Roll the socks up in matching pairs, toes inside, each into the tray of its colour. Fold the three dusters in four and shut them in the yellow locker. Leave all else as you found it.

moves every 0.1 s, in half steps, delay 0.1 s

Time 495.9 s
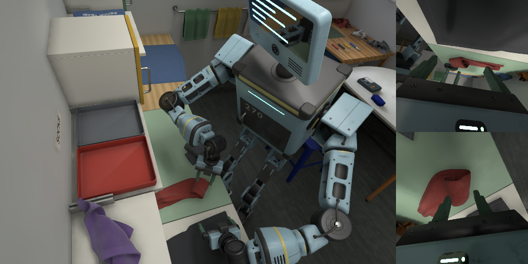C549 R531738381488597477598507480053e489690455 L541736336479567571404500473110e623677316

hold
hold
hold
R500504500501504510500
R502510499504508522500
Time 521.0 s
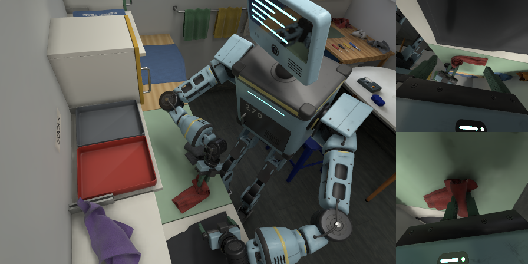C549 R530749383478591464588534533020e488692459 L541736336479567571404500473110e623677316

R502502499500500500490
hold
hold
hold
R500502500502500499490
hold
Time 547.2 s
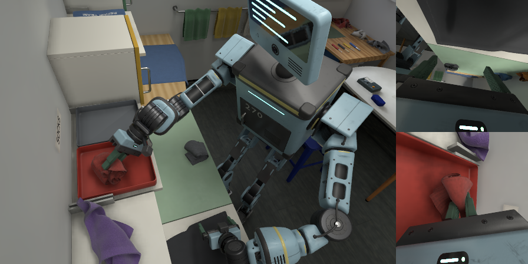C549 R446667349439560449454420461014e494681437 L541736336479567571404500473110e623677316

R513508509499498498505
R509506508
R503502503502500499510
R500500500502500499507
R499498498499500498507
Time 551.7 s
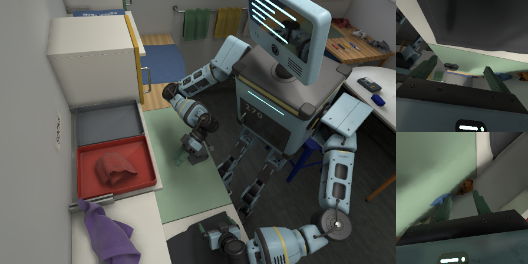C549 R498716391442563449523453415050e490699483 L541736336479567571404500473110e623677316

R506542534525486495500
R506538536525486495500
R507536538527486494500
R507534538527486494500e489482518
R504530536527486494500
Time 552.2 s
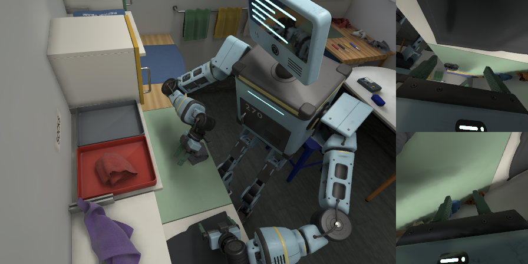C549 R500727401452578459534473410050e488697490 L541736336479567571404500473110e623677316

R504526534525486495500
R506524534525486493500
R510522533525488484500
R512520532523490479500
R511518530522490475500
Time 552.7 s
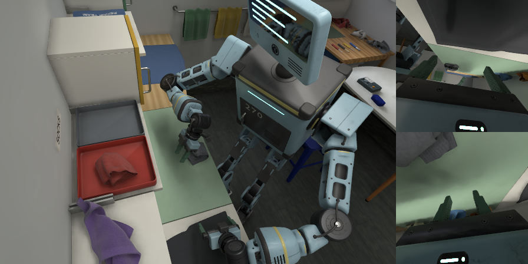C549 R502734411465590474544491411050e486693493 L541736336480567571404500473110e623677316

R511516530523490472500
R513514530523490472500
R515512529522490475500
R513508530522492475500
R510506528520492475500
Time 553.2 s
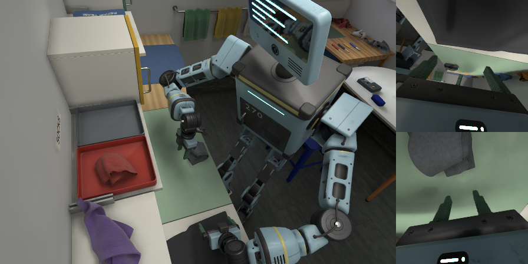C549 R505738419491599492551498414050e485690496 L541736336480567571404500473110e623677316

R507504517512494484500e494490500
hold
hold
R517516501501498502497
R534530502501496502500
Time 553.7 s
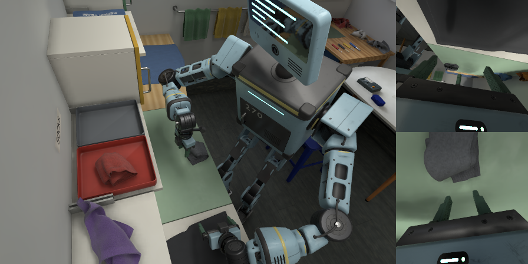C549 R506738422500600500554499416050e483688496 L541736336480567571404500473110e623677316

R537534504500496500496
R528532504500496500500
R520530503
R511526503
R506522507
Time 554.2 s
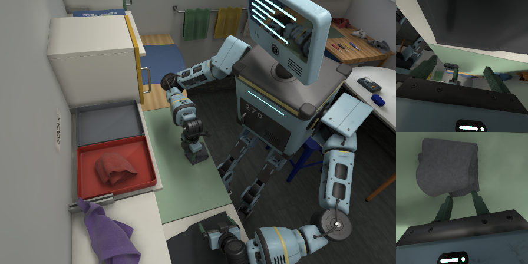C549 R515747423500600500557500418045e487693495 L541736336480567571404500473110e623677316

R504520505
R501512504
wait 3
R500500500
R500502500
R500506500
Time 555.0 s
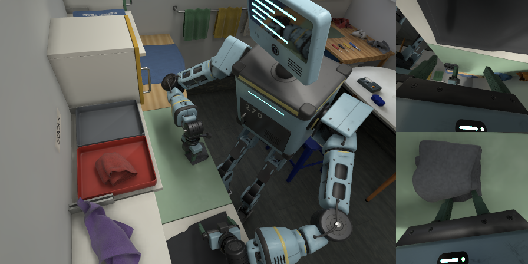C549 R515751424500600500557500418045e488694497 L541736336479567571404500473110e623677316

R500506500
R500506500
R500506500
R500506500
R500506500
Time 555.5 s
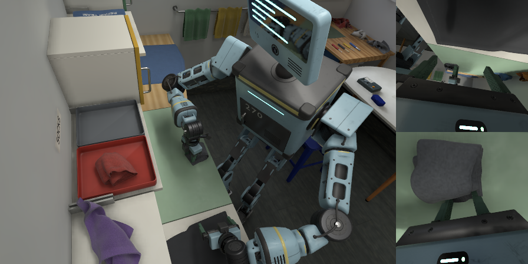C549 R515752424500600500557500418045e488695497 L541736336480567571404500473110e623677316

R500504500500500500490
R500504500500500500490
R500504500500500500490
hold
R500506500502500499494
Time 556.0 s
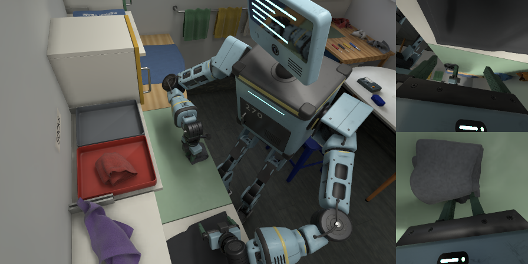C549 R515752424499600500557500418033e488695497 L541736336479567571404500473110e623677316

hold
hold
hold
R501504502500500500490
R501504502500500500490
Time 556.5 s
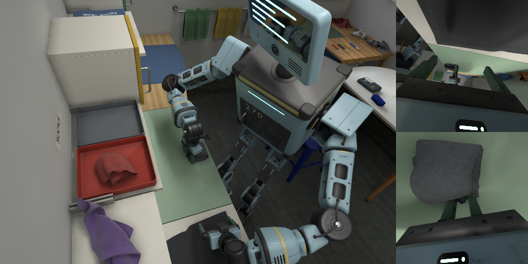C549 R515752424500600500557501418020e488695496 L541736336479567571404500473110e623677316

R500506500500500500503
hold
R501506502500500500490
R501506502500500500490
hold
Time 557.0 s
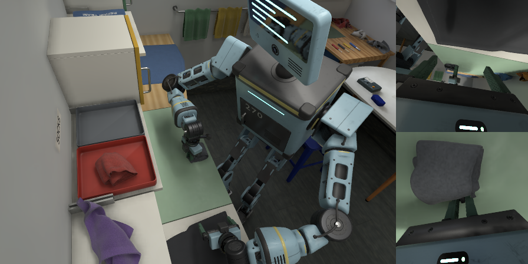C549 R515753424499600500557500418011e488695497 L541736336479567571404500473110e623677316

R500504500
R500504500500500500494
R500506500500500500494
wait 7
R501504502
hold
hold
hold
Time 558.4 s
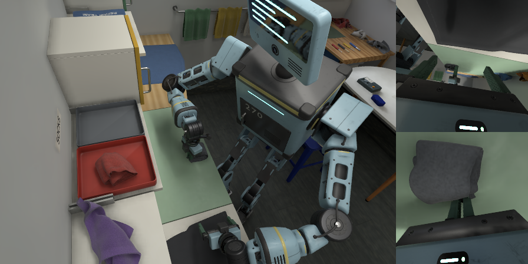C549 R515752424499600500557500418007e488695497 L541736336479567571404500473110e623677316

R498504501
R495504497 B498501499
R491504497 B496502499
R488504495 B494503498
R483504492 B492504498
R480504489 B491505497
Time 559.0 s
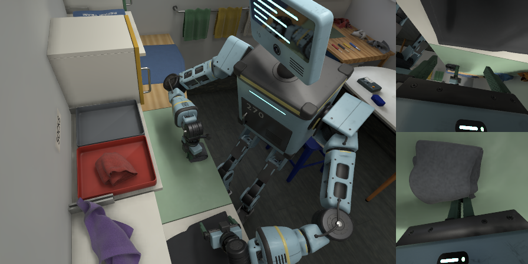C549 R515753424499600500557500418007e490695497 L542736337480567571404500473110e624677317

R476504488500498500500 B489505497
R473504487 B488506496
R473504487500498500500 B487507496
R471504486 B487507496
R470504484 B487507495
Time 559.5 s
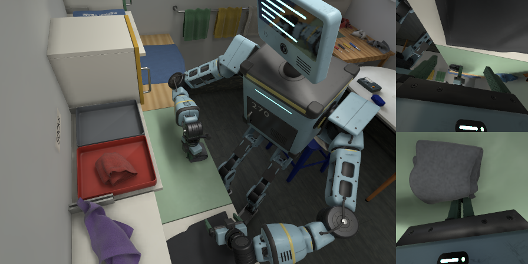C549 R515753424500600500557500418007e496694499 L547736339481567572403500474110e629677319

R470504484500498500500 B487507495
R470504484 B486507496
R471504486500498500500 B487506496
R473504487 B488506496
R476504488 B489506497
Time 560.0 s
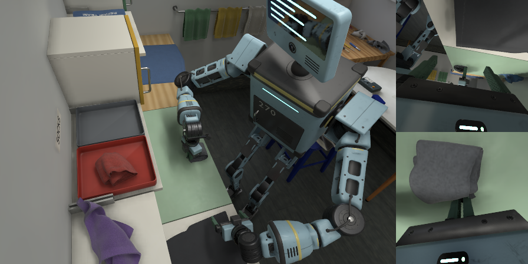C549 R515753424500600500557500418007e504693500 L554736343482567572403500476110e635677321

R480504489 B491505497
R483504491500498500500 B492504497
R486504494 B494503498
R491504497 B496502499
R495504497
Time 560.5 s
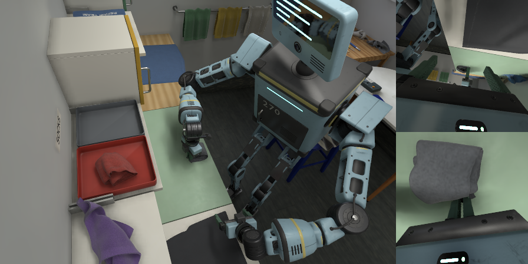C549 R515753424500600500557500418007e509692501 L558736345483567572403500477110e638677322

hold
hold
R486496488495498506500
R472492475491494511500
R468490468489492514500
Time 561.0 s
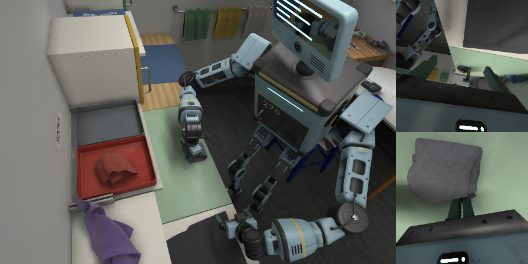C549 R514752423499600499557500418007e509692501 L558736345483567572403500477110e639677322

R469486467489492514500
R474482470489494514500
R478480469488494514500
R483478470488494514500
R485478471489492514500
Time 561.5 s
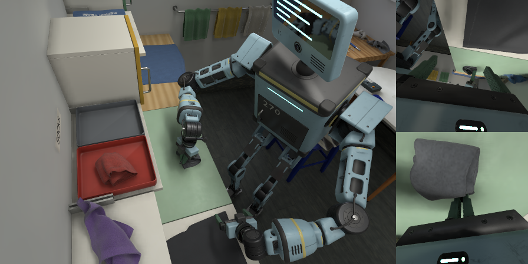C549 R506748413485598487563499422007e508691498 L558736345483567572403500477110e639677322

R488474468486488517500
R492470467480482518500
R495466468478480517500
R496462466478480517500
R497458463478480517500e494488508
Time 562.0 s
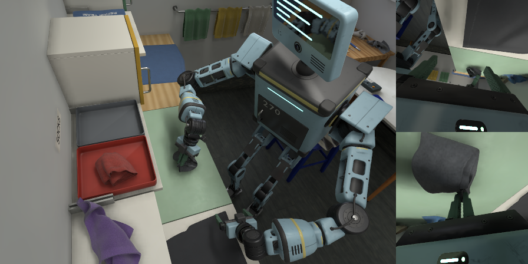C549 R503739404473591468574498432007e507690499 L558736345483567572403500477110e639677322

R499454463478480517500e492486507
R500452465478480517500
R502450466478480517500
R504446465478480517500
R507448469480480516500
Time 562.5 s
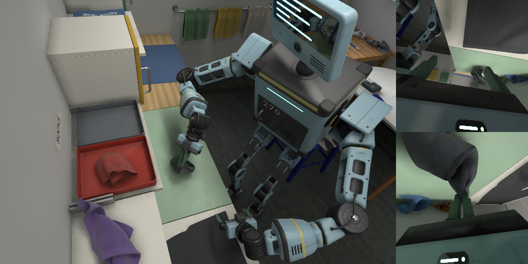C549 R503726394468577445585499448007e506687501 L558736345483567572403500477110e639677322

R510448470483482511500
R510446472485484506500
R511444474487482504500
R512442476488482503500
R514440477488484503500e488474495
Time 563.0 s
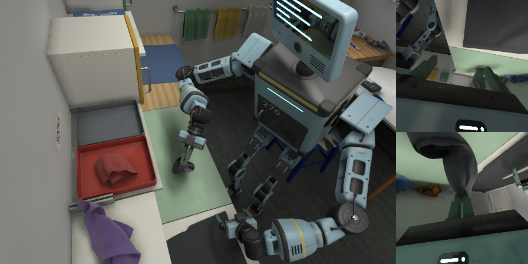C549 R506711387472565429593499463007e504685501 L558736345483567572403500477110e639677322

R516438476487484504500
R514436477487482504500
R515436479488482501500
R515434479488484503500
R515434479487484504500
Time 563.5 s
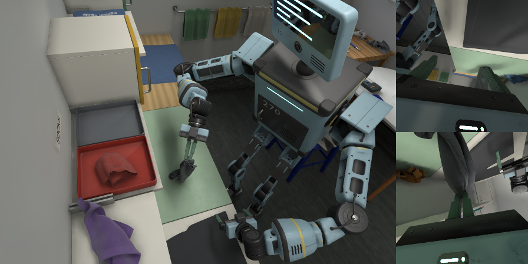C549 R510695381482556419597498477006e502678500 L558736345483567572403500477110e639677322

R517432480487482504500
R515432481488484503500
R515434481492484502500
R518436482496484499500e486464481
R518434482496484499500
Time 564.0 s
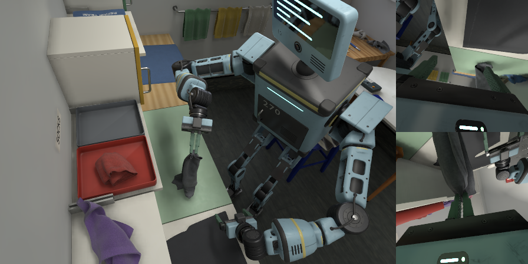C549 R514675375495547412600500494006e499672496 L558736345483567572403500477110e639677322

R518434484496484499500
R521432486496484499500
R521432486498484501500
R521432486498484501500
R521432487496484499500
